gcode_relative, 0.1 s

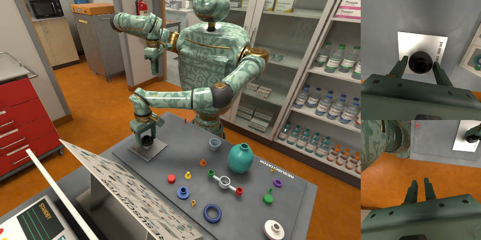R 333 -149 271, 0 0 -100, 94 34 0, 18. L 560 9 63, 0 1 -100, 100 -9 0, 65. Base. Camera 925 489 625, -62 -49 -61, -63 77 2

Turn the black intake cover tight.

T2 G91 G1 X0.0 Y0.0 Z0.0 A-0.2 B0.1 C11.2 S64.6
